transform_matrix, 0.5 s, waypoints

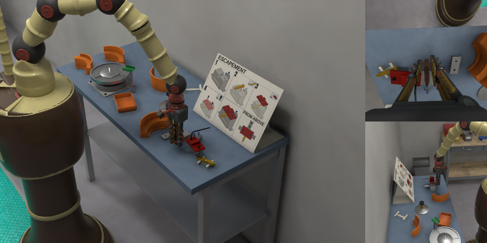R 491 -373 60, 0 1 -100, -11 99 1, 25. Base. Camera -356 -1879 1380, 41 71 -58, 86 -51 -1
matrix: -0.994 -0.109 0.000 0.491 -0.109 0.994 0.009 -0.373 -0.001 0.009 -1.000 0.060; gripper: 0.025
base: 0.000 0.000 0.000

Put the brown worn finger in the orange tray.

matrix: -0.994 -0.109 -0.002 0.491 -0.109 0.994 0.001 -0.372 0.002 0.001 -1.000 0.060; gripper: 0.001
